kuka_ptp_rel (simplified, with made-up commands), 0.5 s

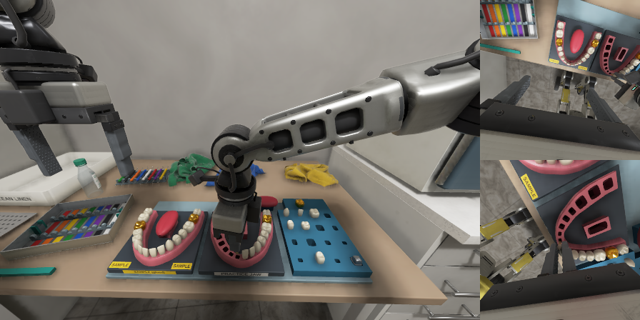R joints 122 11 -112 104 -61 70 4, 359 12 96, 0 0 -100, 98 -21 0, 9. L joints 139 54 -103 105 -55 108 -126, 353 244 273, 0 0 -100, 0 -100 0, 110. Torso joints 226. Base. Camera 132 1 393, 90 1 -43, 1 -100 0

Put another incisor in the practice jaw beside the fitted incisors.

R: PTP_REL {A1 -0.90, A2 -0.35, A3 -0.83, A4 0.18, A5 -0.78, A6 -0.79, A7 0.63}
R: GRIP(0.1)
L: PTP_REL {A1 -0.02, A2 -0.05, A3 0.00, A4 -0.05, A5 0.00, A6 0.00, A7 -0.01}
